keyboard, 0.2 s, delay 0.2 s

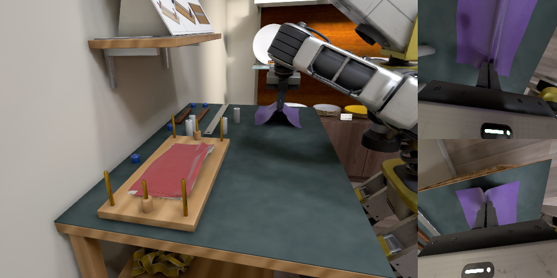R 308 268 1125, -3 100 1, 97 3 -23, 2. L 258 268 929, 3 98 20, 97 2 -23, 2. Base. Camera 342, -1 39 92, 100 3 0

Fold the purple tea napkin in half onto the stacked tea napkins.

R> a3 r17 s3 j1 x2 L> a1 r16 s3 j2 x2
